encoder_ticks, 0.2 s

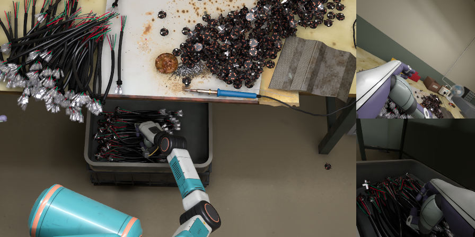R joints 52 22 -35 58 70 -35 -21, 691 -132 253, -4 37 -93, 94 32 9, 6, tips 17 30 104, 18 66 105, 6 35 84, -8 31 76, -18 32 67. L joints 95 51 -3 121 88 -72 92, 530 167 1061, 15 -98 -16, -98 -12 -18, 93, tips 15 10 122, 21 -103 119, 4 -105 123, -13 -106 119, -28 -101 98. Torso joints 27. Camera -60 -183 2314, 37 -4 -93, -7 -100 2
2644,2301,1652,2707,2842,1651,1813,6,17,30,104,18,66,105,6,35,84,-8,31,76,-18,32,67,3125,2626,2013,3424,3047,1234,3100,93,15,10,122,21,-103,119,4,-105,123,-13,-106,119,-28,-101,98,27

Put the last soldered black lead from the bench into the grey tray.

2636,2340,1654,2806,2793,1606,1926,15,17,23,104,17,73,105,6,36,87,-8,31,78,-18,32,71,3125,2626,2013,3424,3047,1234,3100,93,15,10,122,21,-103,119,4,-105,123,-13,-106,119,-28,-101,98,27
